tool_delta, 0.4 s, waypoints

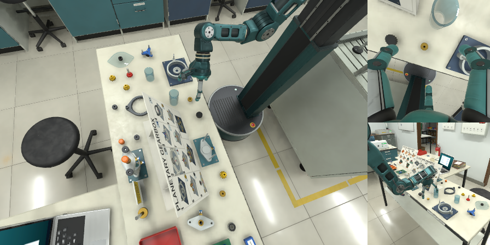R 94 680 466, -10 99 -4, -14 3 99, 139, tips 0 -78 153, 67 39 153, -67 39 153. Base. Camera 787, 6 93 37, 100 -6 0

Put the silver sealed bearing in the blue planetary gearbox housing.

R492485458507511518471t500512500i485492500m515492500
